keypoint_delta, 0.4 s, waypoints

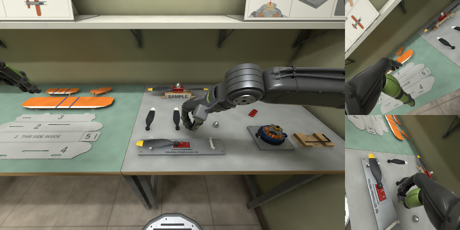R 67 323 289, 3 100 -1, -65 3 76, 8, tips 15 36 124, 24 59 126, 6 60 126, -10 42 57, -22 41 52. L -369 175 229, 0 100 0, 0 0 -100, 96, tips 15 12 123, 21 -106 124, 4 -106 125, -13 -107 122, -28 -104 102. Base. Head 0 43. Camera 394, 0 68 73, 100 0 0

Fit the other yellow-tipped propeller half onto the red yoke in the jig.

R488500478487499496518499492t503518494i498489496m500492497r500501499l500500500 L499500500501501500501501500 B500500500 E500500
